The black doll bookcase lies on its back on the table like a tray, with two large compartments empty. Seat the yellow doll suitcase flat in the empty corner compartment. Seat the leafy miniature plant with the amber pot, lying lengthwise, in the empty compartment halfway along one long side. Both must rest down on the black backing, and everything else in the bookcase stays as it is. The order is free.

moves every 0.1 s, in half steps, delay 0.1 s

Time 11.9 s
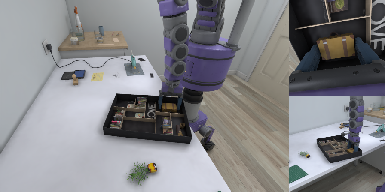C536 R534618395499599489400500507083e524496406

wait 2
R500476502
R500450502
R500430502498504502500
R500426500498508502500
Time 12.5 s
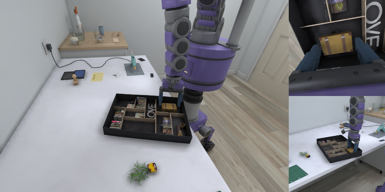C536 R534609395498599488400499508083e527487408

R496430488499518506500
R495444478499526508500
R498466482499518506500
hold
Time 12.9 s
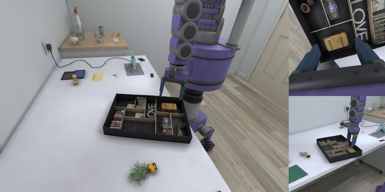C536 R533597391491599487403494522083e537475406

Re489504508
R500498502
Re484504512
R502498502498500500500
